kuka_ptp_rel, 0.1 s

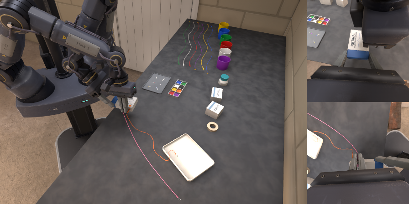R joints -55 58 4 81 -32 57 121, 380 197 101, 23 -3 -97, -69 -71 -14, 4. L joints -26 34 22 145 -78 74 -16, 303 180 99, 47 53 -70, 75 -67 0, 65. Torso joints 499. Camera 962 64 728, -64 29 -71, 41 91 0

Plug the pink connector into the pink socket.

R: PTP_REL {A1 0.22, A2 -0.13, A3 -0.09, A4 0.12, A5 -0.01, A6 -0.10, A7 -0.25}
R: GRIP(0.1)
L: GRIP(55.0)
